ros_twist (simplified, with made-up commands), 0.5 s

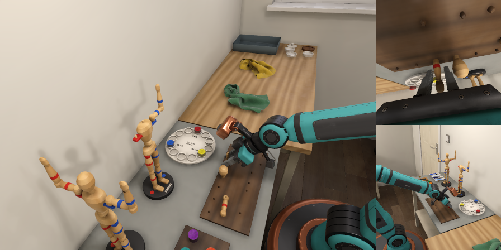R 504 18 44, 62 9 -78, -14 99 0, 28. Camera 324 562 679, 41 -66 -63, -88 -48 -7

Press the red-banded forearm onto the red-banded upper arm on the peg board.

twist: {linear: {x: -0.001, y: -0.001, z: 0.016}, angular: {x: 0.00, y: 0.00, z: 0.00}}
gripper: {position: 0.000}
